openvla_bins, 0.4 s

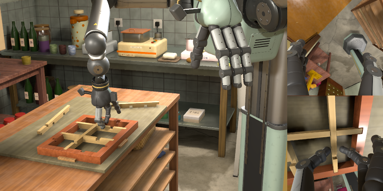R -145 99 1550, 5 87 49, 32 -47 82, 19, tips 0 -19 144, 23 85 142, 0 17 146, -23 86 141. L 136 -50 799, 2 95 31, -39 -28 88, 126, tips 0 76 145, 23 -74 147, 0 -74 147, -23 -74 147. Base. Camera 628, -2 -95 -31

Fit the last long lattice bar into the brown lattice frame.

102 99 136 124 169 142 49 128 128 128 128 136 123 128 128 128 128 135 123 128 128 128 128 128 128 255 128 128 128 128 128 128 128 128 128 128 128 128 128 128 128
